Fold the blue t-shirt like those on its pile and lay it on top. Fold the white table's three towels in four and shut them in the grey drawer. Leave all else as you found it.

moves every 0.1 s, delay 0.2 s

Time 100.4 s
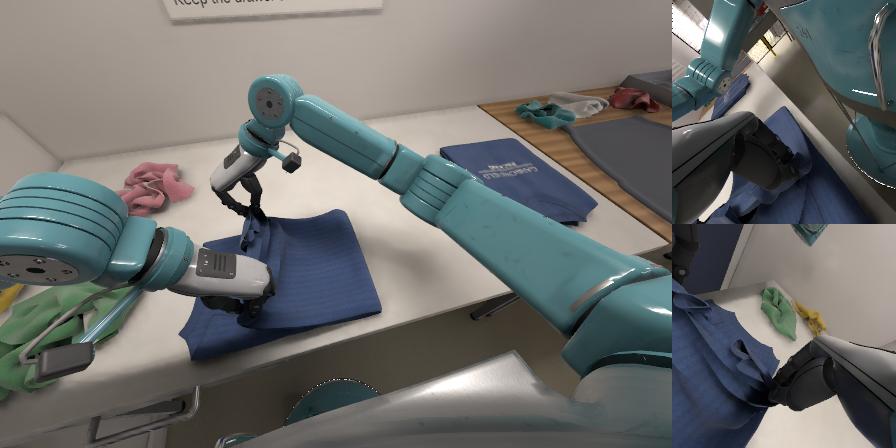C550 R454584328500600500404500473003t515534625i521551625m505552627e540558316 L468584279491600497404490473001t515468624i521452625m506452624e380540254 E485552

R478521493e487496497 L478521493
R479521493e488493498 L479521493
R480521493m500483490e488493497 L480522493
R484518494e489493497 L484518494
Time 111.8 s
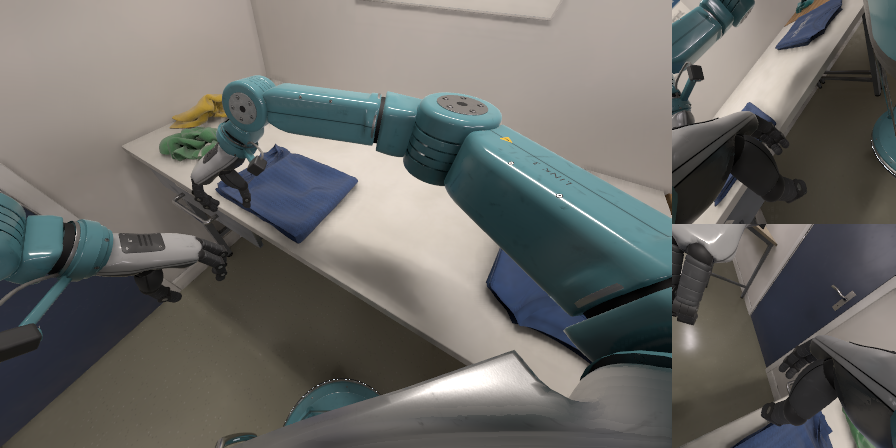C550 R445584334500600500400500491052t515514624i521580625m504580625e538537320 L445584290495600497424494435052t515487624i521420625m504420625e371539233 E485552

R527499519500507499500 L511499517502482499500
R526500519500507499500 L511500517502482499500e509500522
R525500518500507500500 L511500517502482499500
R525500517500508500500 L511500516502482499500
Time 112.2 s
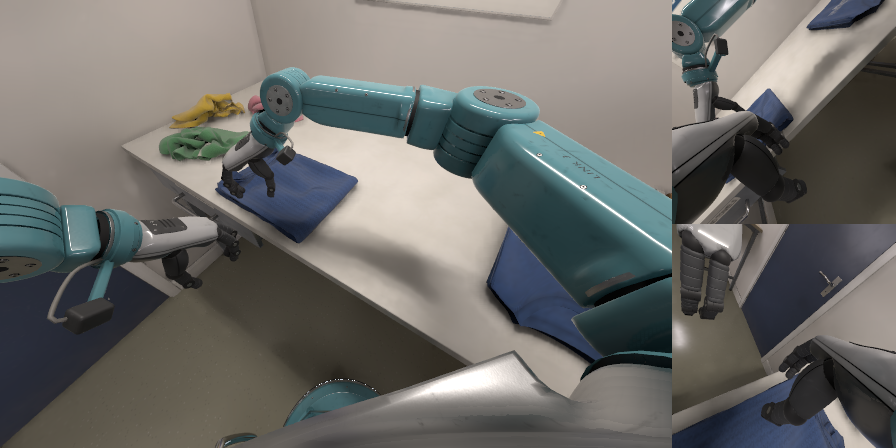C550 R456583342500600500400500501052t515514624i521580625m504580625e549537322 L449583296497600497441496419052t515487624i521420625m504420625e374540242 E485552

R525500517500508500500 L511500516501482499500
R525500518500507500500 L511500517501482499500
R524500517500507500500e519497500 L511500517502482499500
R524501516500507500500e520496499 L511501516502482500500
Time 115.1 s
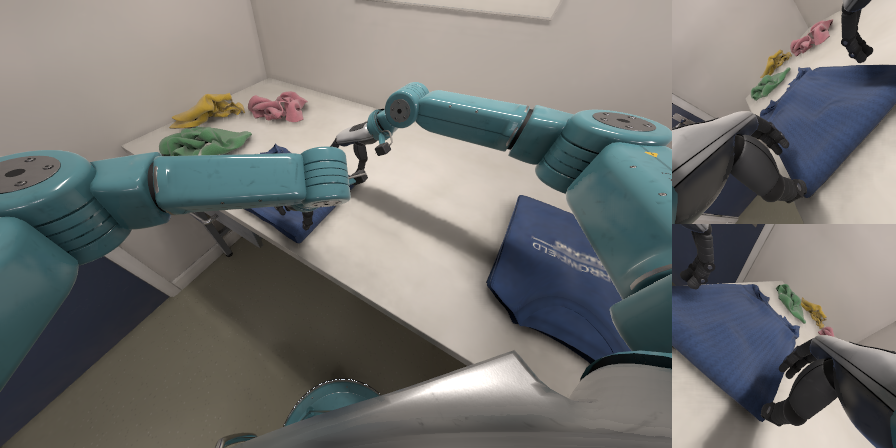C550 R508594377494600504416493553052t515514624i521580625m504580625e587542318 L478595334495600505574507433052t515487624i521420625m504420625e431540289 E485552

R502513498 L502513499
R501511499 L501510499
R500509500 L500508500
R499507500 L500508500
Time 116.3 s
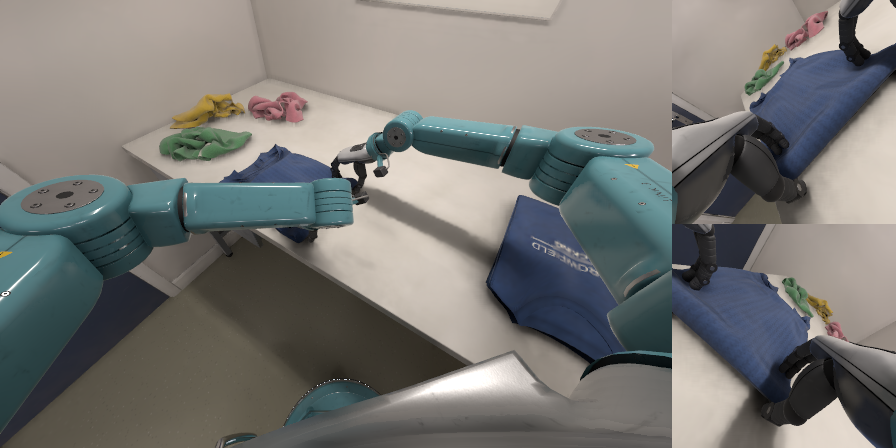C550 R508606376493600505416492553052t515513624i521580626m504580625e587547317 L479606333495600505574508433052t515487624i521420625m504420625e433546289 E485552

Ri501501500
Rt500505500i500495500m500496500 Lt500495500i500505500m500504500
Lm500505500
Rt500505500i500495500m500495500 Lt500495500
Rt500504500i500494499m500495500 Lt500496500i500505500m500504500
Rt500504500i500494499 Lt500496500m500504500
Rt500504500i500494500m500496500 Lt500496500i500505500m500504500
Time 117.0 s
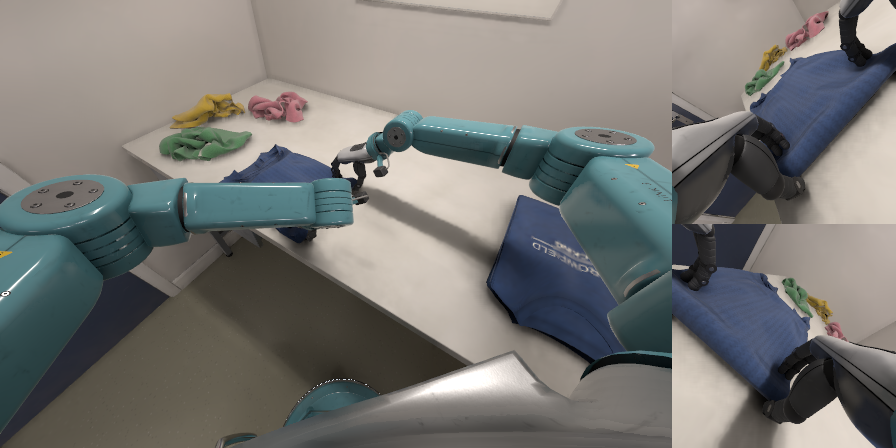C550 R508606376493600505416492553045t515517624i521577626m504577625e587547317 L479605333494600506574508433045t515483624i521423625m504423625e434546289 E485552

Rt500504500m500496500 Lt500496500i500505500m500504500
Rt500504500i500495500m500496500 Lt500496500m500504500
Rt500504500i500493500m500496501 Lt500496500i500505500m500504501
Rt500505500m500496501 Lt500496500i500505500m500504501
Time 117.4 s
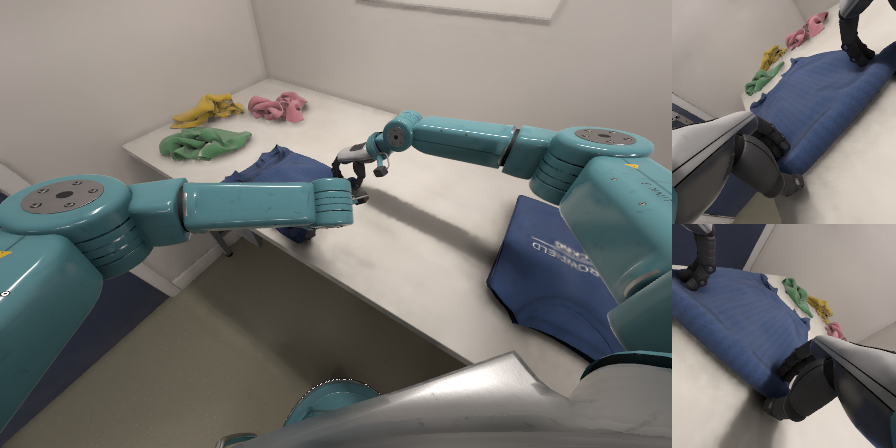C550 R508606376493600505416492553037t515521625i521573626m504573625e587547317 L479605334494600506574508433038t515479624i521426625m504426625e434546289 E485552

Rt500505500i500493500m500495500 Lt500496500i500505500m500504500
Rt500505499i500492499m500494499 Lt500496500i500506500m500505500
Rt500506499i500491499m500494499 Lt500495500i500506500m500505500
Ri500491499m500494500 Li500507500m500505500
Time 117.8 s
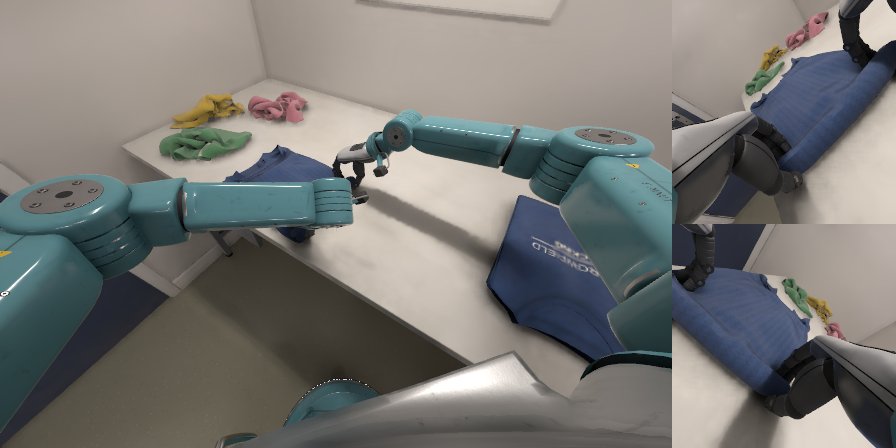C550 R508605376493600505416492553030t515525625i521569626m504569626e587547317 L479605334494600506574508433032t515475625i521429626m504429625e434546289 E485552

Rt499504500m500495500 Lt499495500i500507500m500505500
Rt499504500i500499499m500495500 Lt499495500i500508499m500505500
Rm500494500 Lt499495500i500503499m500505500
Rt500505500m500494500 Lt500494500m500506500
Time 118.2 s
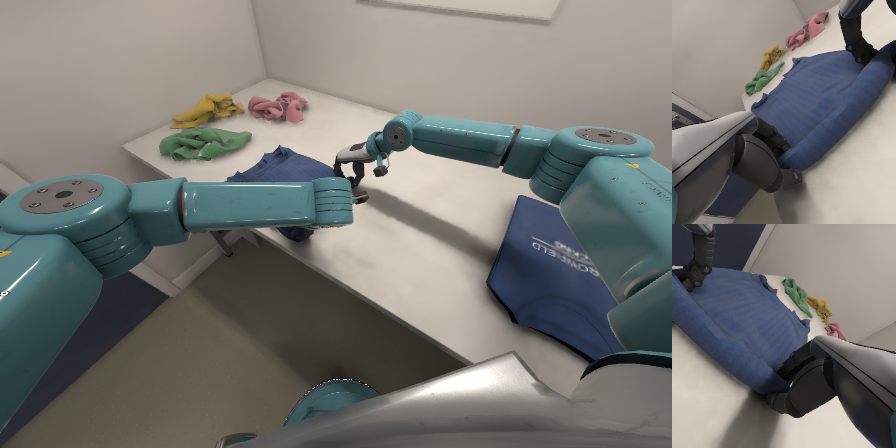C550 R508605376493600505416492553021t516528624i521564626m504564626e587547317 L479605334494600506574508433026t516472625i521432626m504432625e434546289 E485552

Rt500506500m500494500 Lt500493499
Rt500506500m500499499 Lt499493499m500501499
Rt500508499 Lt499493499m500500499
Rt500510497i500496499m500494497
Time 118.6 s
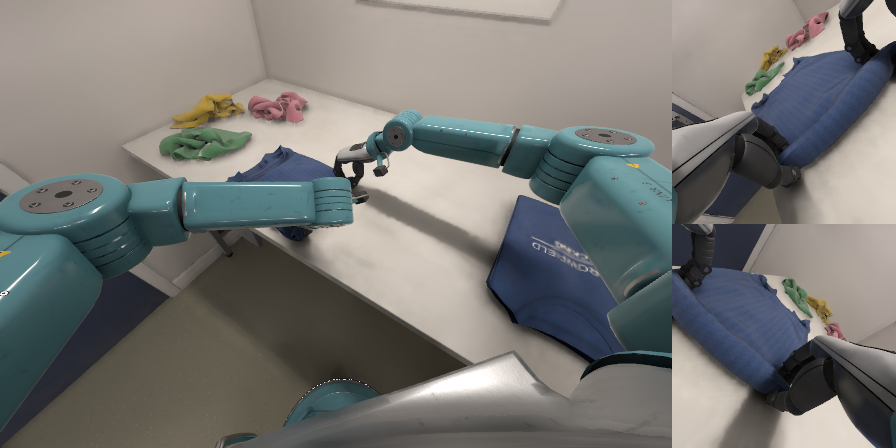C550 R508605376493600505416492553018t515529625i521564625m504560626e587546317 L479605334494600506574508433019t516469625i521434626m504435626e433546289 E485552

Rt502522492i499487496m500489496 Lt500494500
Rt503533484i499479492m501484494 Lt500494499m500500501
Rt503533483i499478491m501485494 Lt500497499m500501500
Lt501484494i499512497m500506498
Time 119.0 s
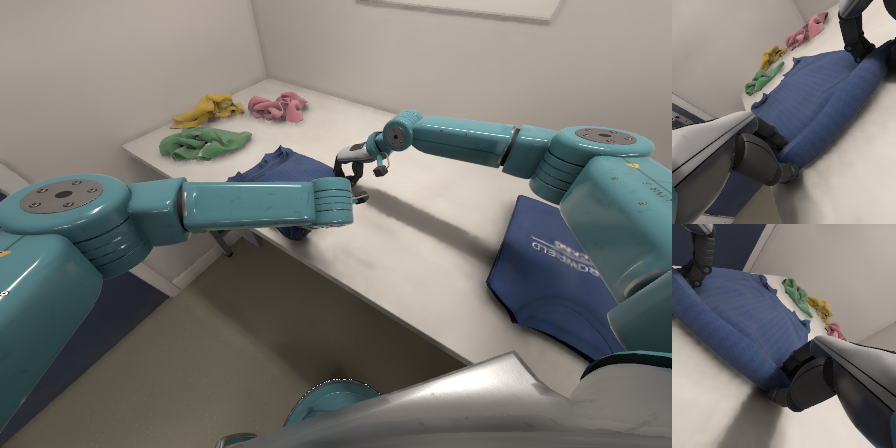C550 R508605376493600505416492553011t516535624i521563625m504560626e587546318 L479605334495600506574508433016t515464625i521433626m504434625e433546289 E485552

L500505500t503471487i499521493m500511496
Rm500486494 Lt505463480i499527489m501514495
Rt502532483 Lt505468482
Ri497480491 Li497521491
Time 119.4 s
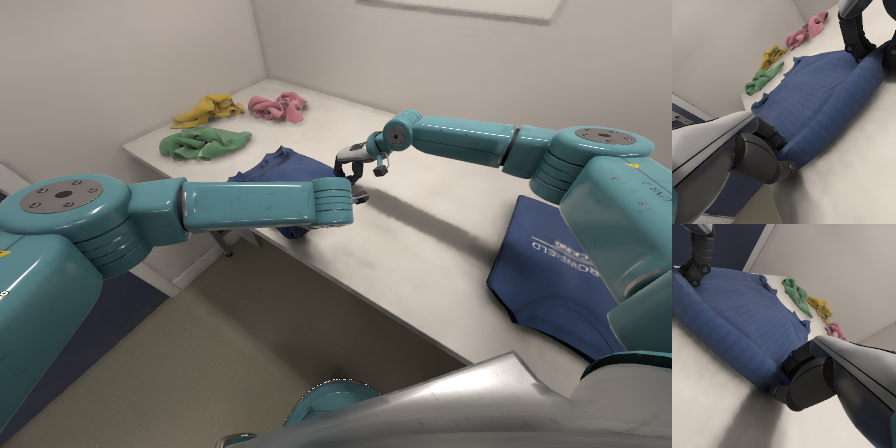C550 R508605376493600505416492553004t518539623i523559624m505557625e587546317 L479605334495600506574508433007t515458623i521438625m504435624e434546289 E485552

Rm500485493 Li492518492
hold
Ri495481492 Li496520491
Rt501533483 Li497521491
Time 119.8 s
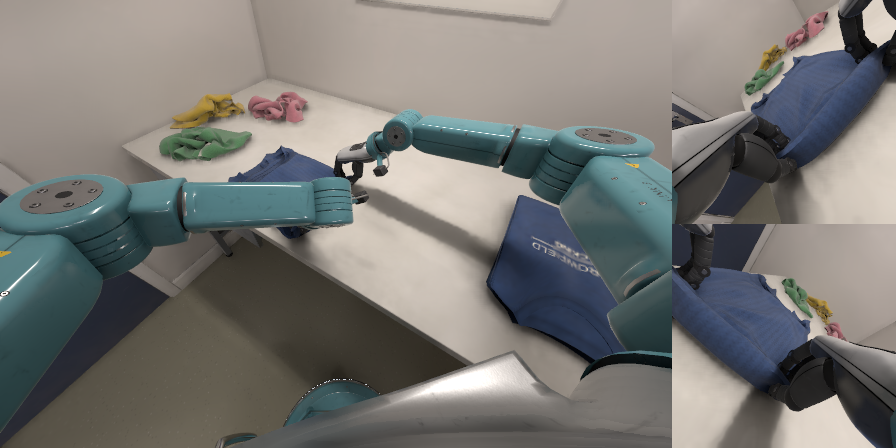C550 R508605376493600505416492553004t519538623i525558624m505557626e587546317 L480605334495600506574507433003t516457623i524440624m505437624e433546289 E485552

hold
Ri494481491
Rm500485493
R501501500499500499500 L498500500
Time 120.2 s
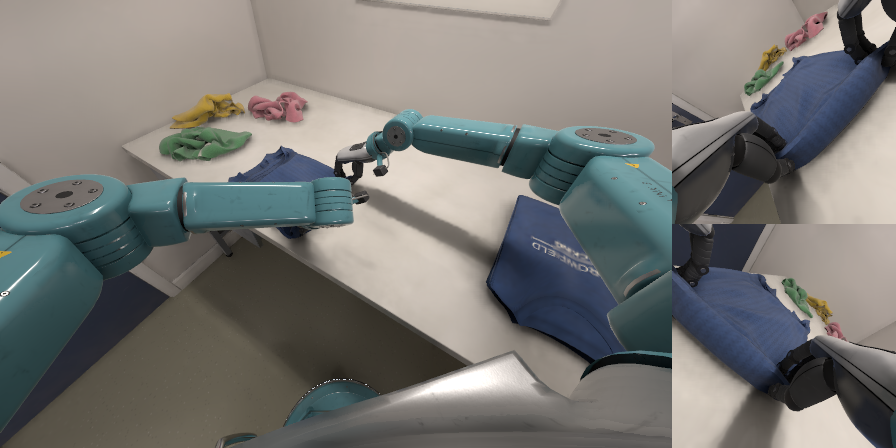C550 R508605376493600505416492553004t519538623i526557624m504556625e587546317 L480605334495600506574507433003t514456623i520439624m505437624e433546289 E485552

R500495501499500498500i499479490 L497494501498500499500
R498485503498500497500t504534483 L496485502
R495475504498501497500 L495475502498500498500t507469483
R495470504498501497500t502534482 L494470503497500497500e491481500
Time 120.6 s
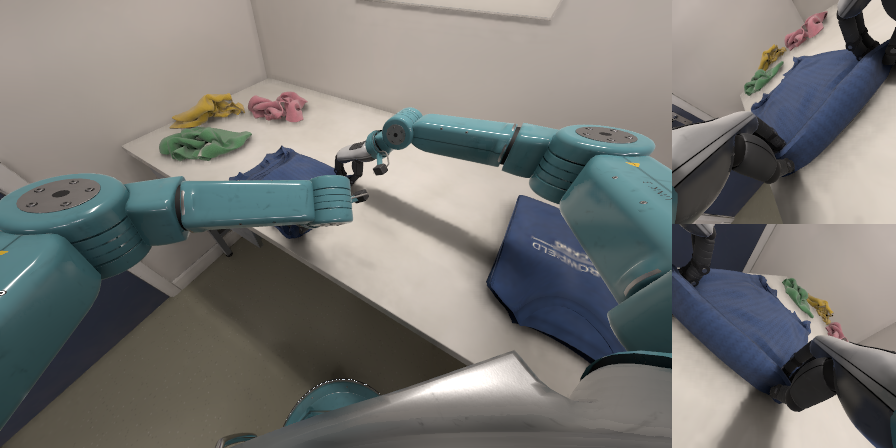C550 R508604376494600504415493553003t516538623i520558624m501555625e586546317 L479604333496600505574506433003t513456623i519439624m505437624e433546289 E485552

R495469503498500497500 L494469504497499497500e492474500
R496469503498500498500t501535482 L494470503498500498500e494469500
R497470502499501499500 L494470502499501499500e494468499
R497469501500502499500 L495469502499502500500e494473498
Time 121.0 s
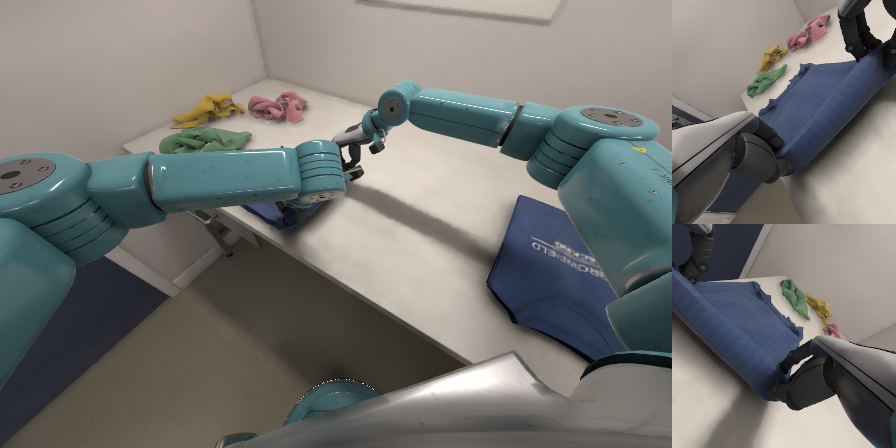C550 R506595377498600501416498554003t519538624i525558624m501554625e583540319 L477594334499600502574502433003t513456623i519439624m505437624e429538289 E485552

R497469500m504486494 L495469502499502500500e495477497
R497469500500502500500m504486493 L494469502e495472495
R497469500 L493469502500502500500e494472494
R497469499500502500500m502485492 L494470502
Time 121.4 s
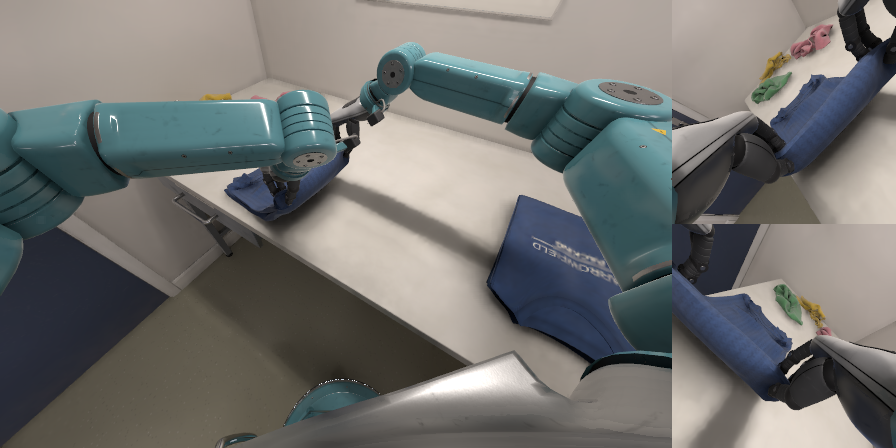C550 R505580377500600500417500555003t519538624i525558624m501554626e581533320 L475580335500600500572500431003t513457623i519440624m505437624e427526288 E485552

R497470499500502500500 L494470501500502500500e494481494
R497470498500502500500 L495470500500502500500e496475492
R497470497500502500500i495479490 L495470500500502500500e498474492
R498470496500503500500t501536481 L495470499500503500500
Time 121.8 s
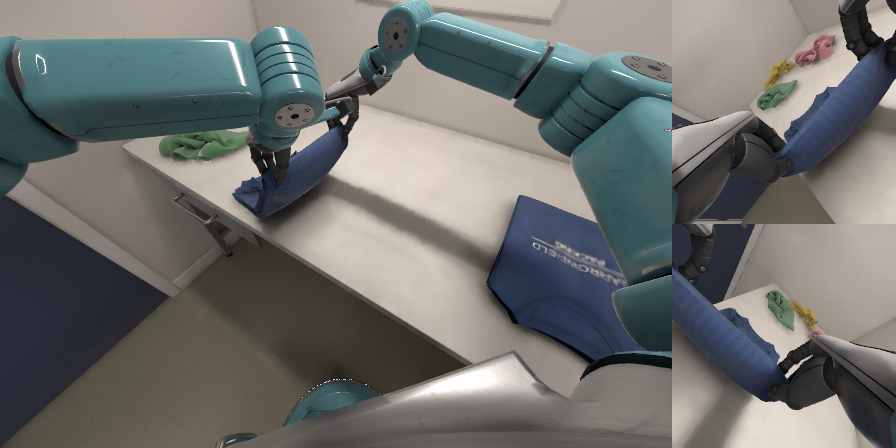C550 R503566377500600500418500558003t519538624i525558624m501554626e580527320 L472567336500600500571500429003t513457623i519440624m505437624e425516285 E485552

R499471495500505500500e500483497 L495470498500505500500
R500468493500506500500i498477490e500479496 L495469496500506500500
R501467489500506500500 L494468494499506500500
R502469486500506500500 L493468494500506500500e492477486
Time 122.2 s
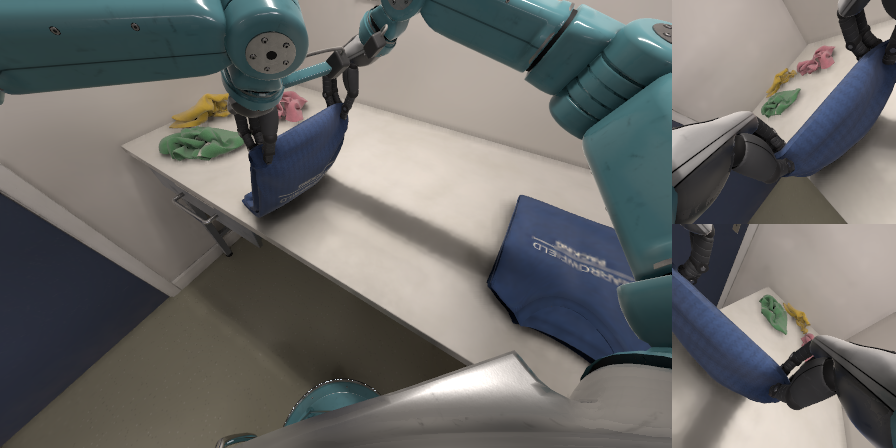C550 R503554375500600500421500561002t518539624i521559625m501553626e579521319 L470554335500600500567500426003t513457623i519440624m505438624e422507282 E485552

R503470484500507500500 L493470493500506500500e492477485
R503472481500507500500 L493472491500506500500e491482486
R502476480500507500500 L493476490500507500500
R502482480499507499500 L492481491500507500500
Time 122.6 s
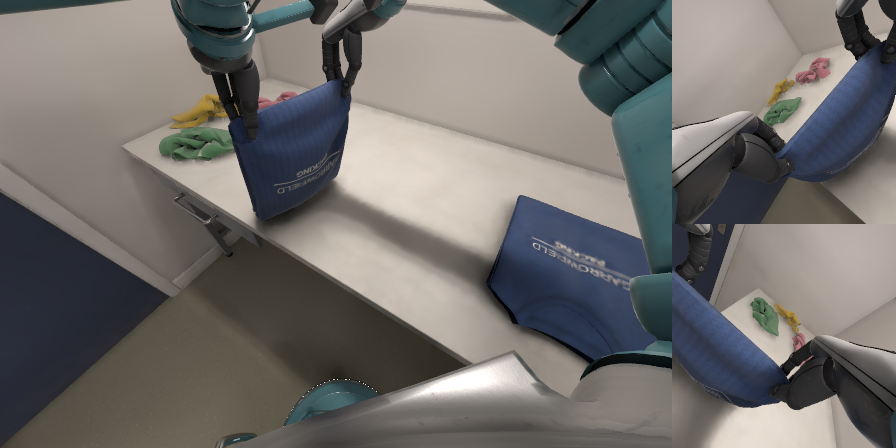C550 R503540370500600500427500568002t518539624i521559625m501553626e580513317 L468541333500600500560500420003t513457623i519439624m505438624e419499276 E485552

R502487480499508500500 L492487490499508500500
R502490478500509500500 L493490489499509500500
R502492477500509500500 L493492489500509501500
R501493474500510500500 L493493488500510500500
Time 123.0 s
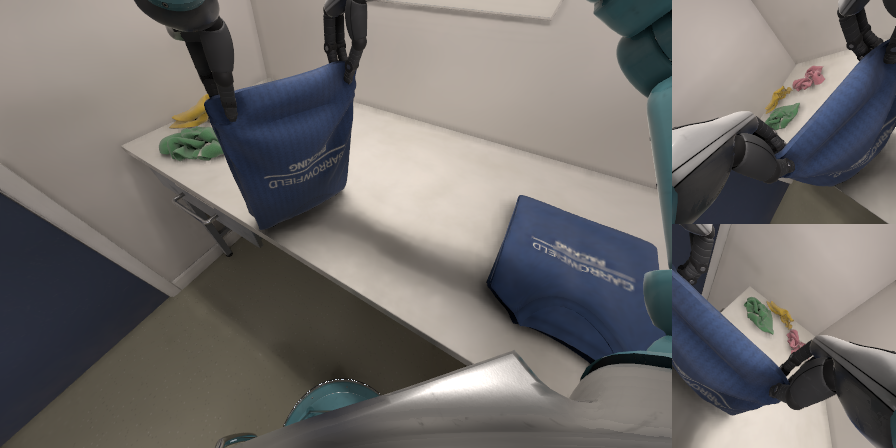C550 R504532361500600500435500576003t517538624i521559625m501553626e583508315 L465532329500600500551500414003t513457623i519439624m505438624e414495272 E485552

R500494472499510500500e504488493 L493494487500510500500
R500495470499510500500e503486492 L492495486500510500500t506469482
R501495468500510499500 L492495485500510500500
R501496467500510499500 L491496484499510500500
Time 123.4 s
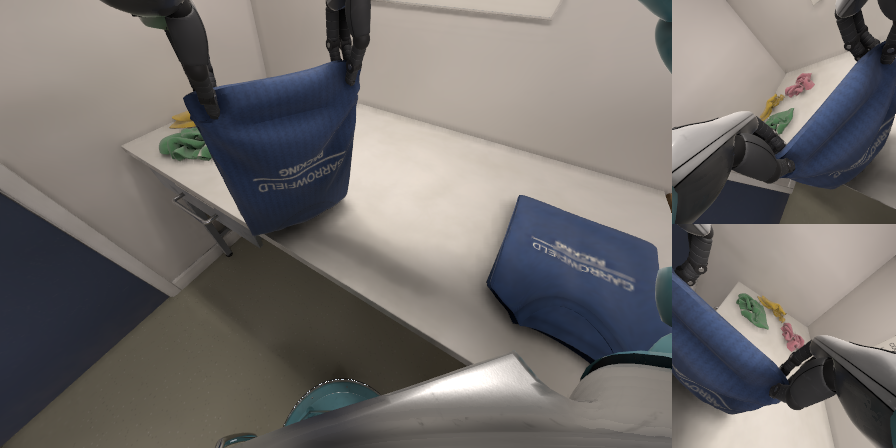C550 R505529350500600500446500584003t517538624i521559625m501553626e586504312 L462529324500600500538500408003t514457623i519439624m505438624e407495268 E485552

R500497465500510500500 L491497483499510500500
R500498468499509500500 L493499485500509500500
R500499475499507500500 L495499489500507500500
R500499485499505500500 L497500493499504500500
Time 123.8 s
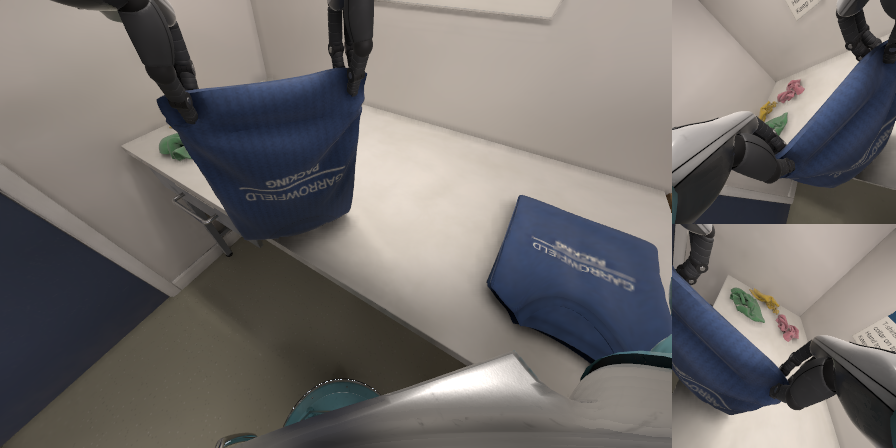C550 R505527336500600501460499591003t517538624i521559625m501553626e587499309 L458527317500600500524500403003t514457623i518439624m505438624e399497263 E485552

L498500497
R500500499
L500499500500500500500
hold
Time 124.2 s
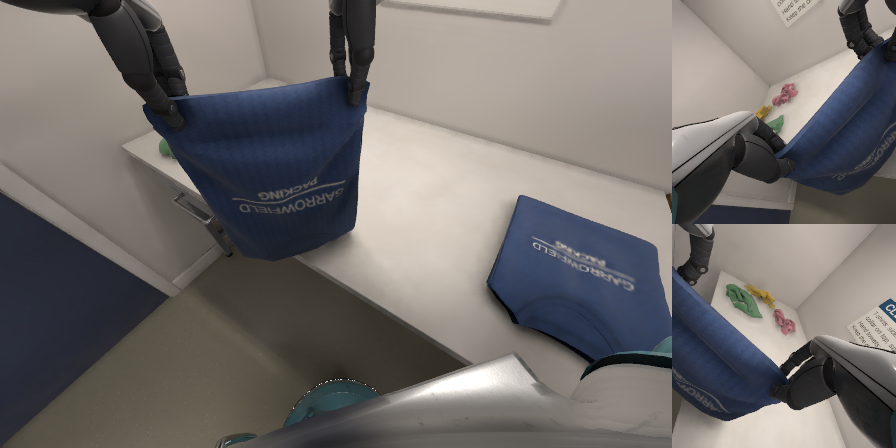C550 R506527329500600500466500594003t516538624i521558625m501553626e586496308 L457527313500600500517500401003t514457623i518439624m505438624e396498260 E485552

L500500500
hold
L500500501
hold
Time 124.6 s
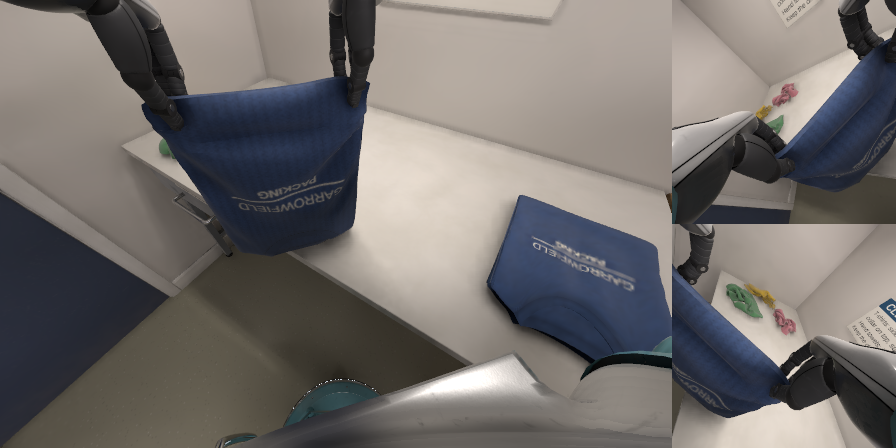C550 R506527329500600500466500594003t516538624i521558625m501553626e586496308 L457527313500600500517500401003t514457623i518439624m505438624e396498260 E485552

hold
hold
hold
hold
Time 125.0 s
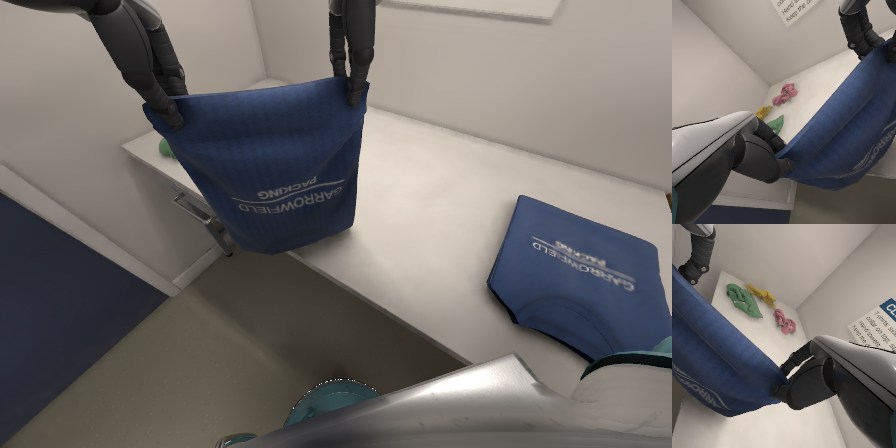C550 R506527329500600500466500594003t516538624i521558625m501553626e586496308 L457527313500600500517500401003t514457623i518439624m505438624e396498260 E485552

R500498500 L500498500
R500491499501500500500e497503506 L500491499501500500500e500502505
R500482498e494503509 L500482498e502502508
R501475498e491500508 L500476498e504499508
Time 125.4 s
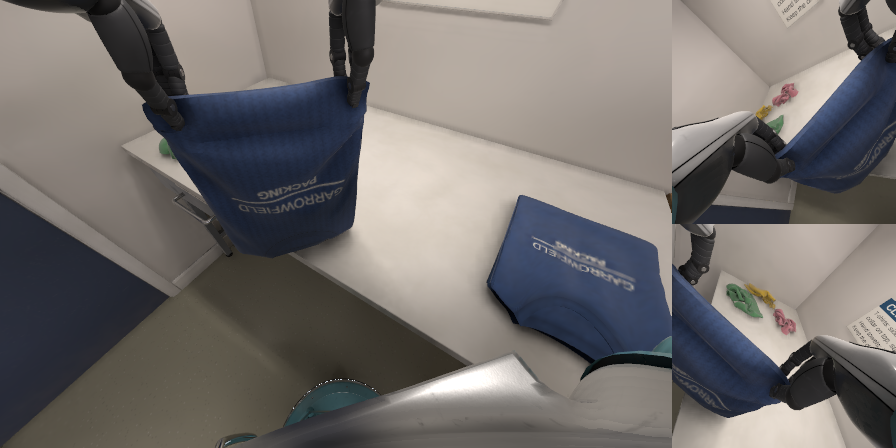C550 R506527329500600500466500594003t516538624i521558625m501553626e586496308 L457527313500600500517500401003t514457623i518439624m505438624e396498260 E485552

R501475499e491498506 L500476499e506496507
R500477501e492495504 L500477500e506494505
R500482500e493494503 L500481500e505493503
R500482500e493494502 L500482500e504493503
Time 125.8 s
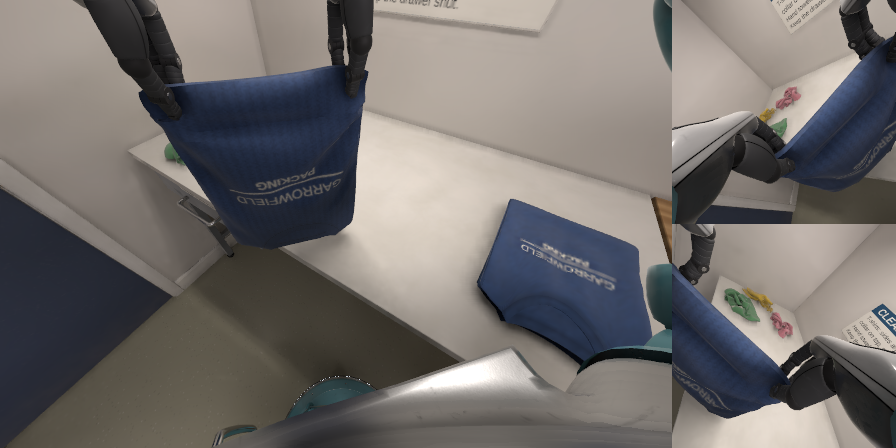C550 R505525331500600501466499594003t516538624i521558625m501553626e582504314 L456525316500600501517501401003t514457623i518439624m505438624e397505267 E485552

R499483501e492496503 L500483501e506495504
R499488502e492501504 L499488502e505500505
R500496502e493507505 L499496502e503505506
R500500501 Le503505504
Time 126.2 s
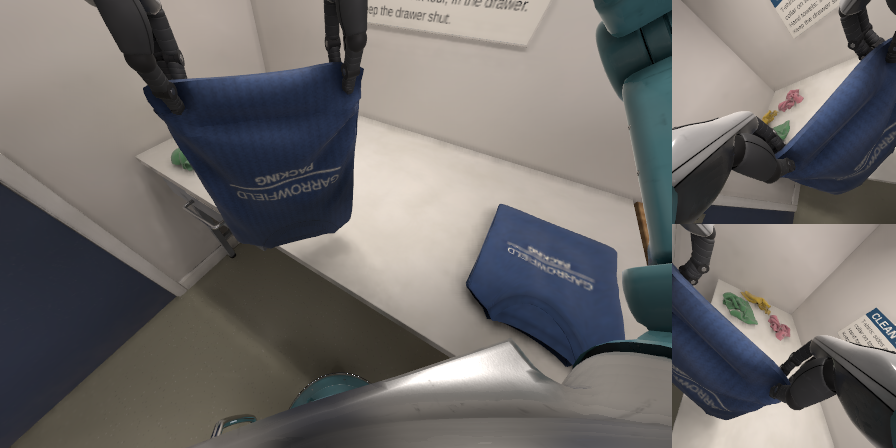C550 R504525335500600501466499594003t516538624i521559625m501553626e577510318 L455526320500600501517501401003t514457623i518439624m505438624e398511272 E485552

hold
hold
L500499500
hold
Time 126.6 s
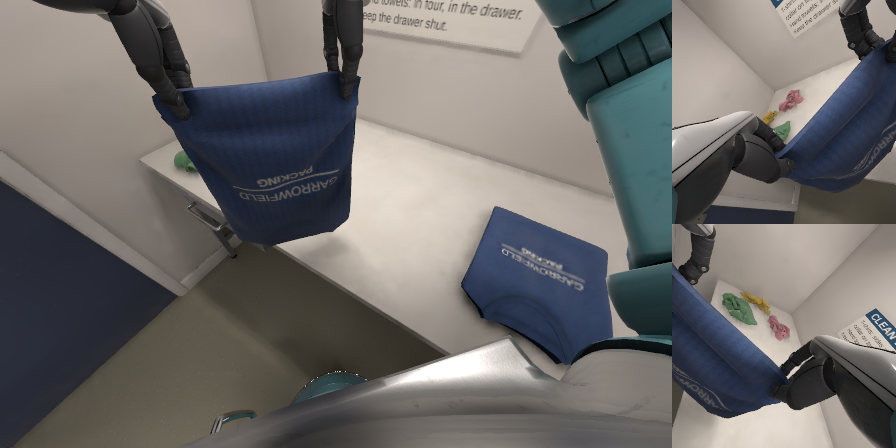C550 R503528337500600500466500594003t516538624i521559625m501553626e575516321 L454528321500600500517500401003t514457623i518439624m505438624e399516274 E485552

hold
hold
hold
hold
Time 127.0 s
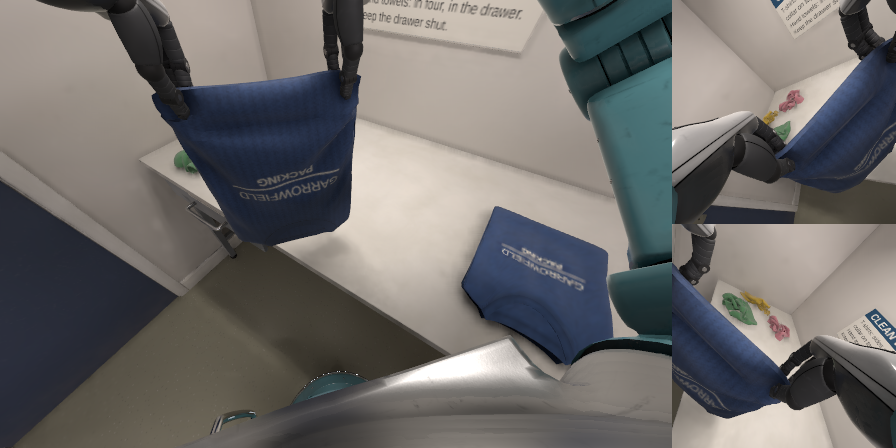C550 R503528337500600501466499594003t516538624i521559625m501553626e575515321 L454528321500600501517501401003t514457623i518439624m505438624e399516274 E485552

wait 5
R500500500499500500500 B500500498
B500498491
L500499500499500500500 B499495481
B498492470
B497489460
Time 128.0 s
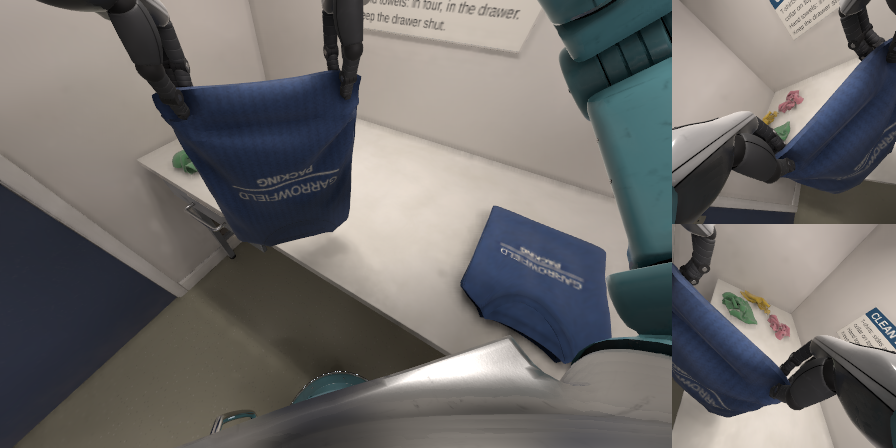C550 R503528337500600500466500594003t516538624i521558625m501553626e576515320 L454528321500600501517501402003t514457623i518439624m505438624e400516275 E485552

Rt504536481 B496486452
B495484444
Ri498477489 B494483437
B494482432
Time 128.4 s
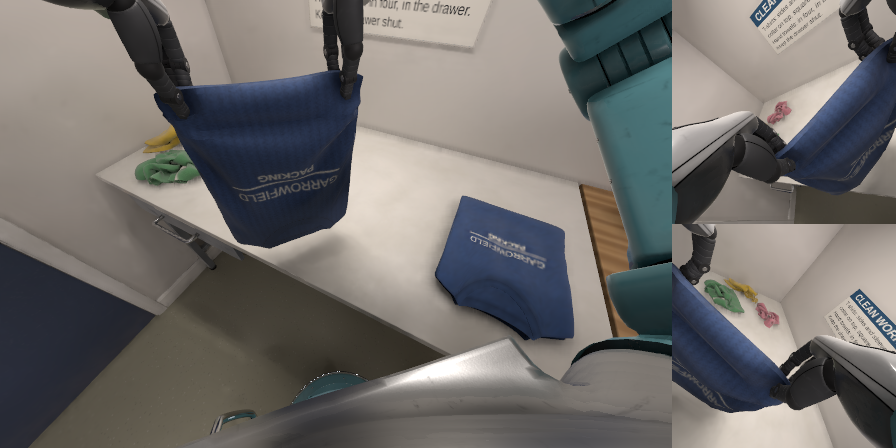C550 R503528337500600500466500594003t516538624i521558625m501553626e575515321 L454528321500600500517500401003t515457623i518439624m505438624e399516274 E485552

L500500499 B494480428
B493479424
B493479423
B493480423
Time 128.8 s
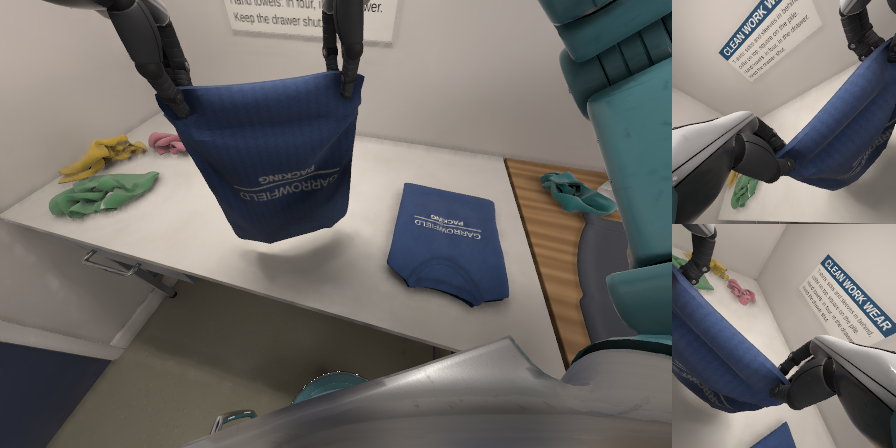C550 R503528337500600500466500594003t516538624i523558625m501554626e575515321 L454528321500600500517500402003t515457623i518439624m505438624e399516274 E485552

B494480425
B494480428
B494481433
Rt505537481m504485492 B494483438
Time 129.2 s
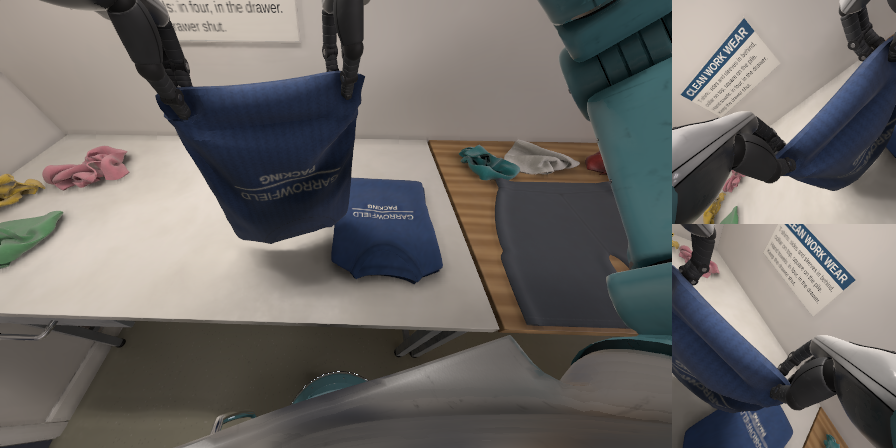C550 R503528337500600500466500594003t515538624i523558625m501554626e575515321 L454528321500600500517500402003t516456623i518439624m505439624e399516274 E485552

B495486445
B497488454
B498490463
Rm503484492 B498492472
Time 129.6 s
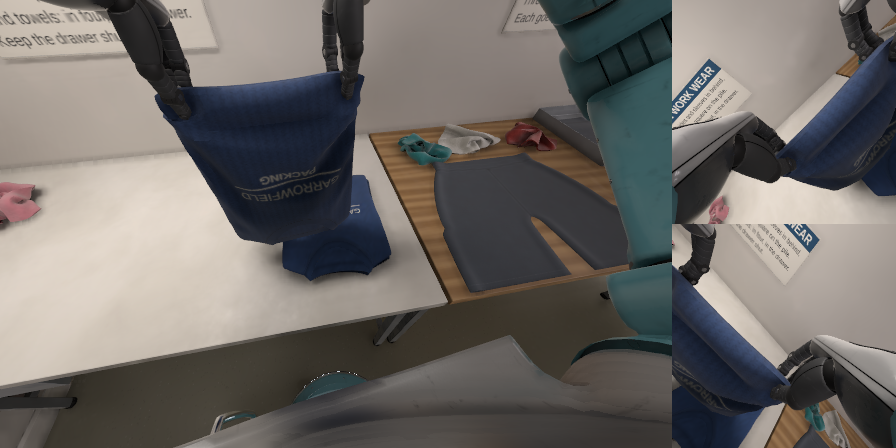C550 R503528337500600500466500594003t515538624i523557625m502555626e575515321 L454528321500600500517500402003t516456623i518439624m505439624e399516274 E485552

B498495482
B499498492
hold
Rm501483491
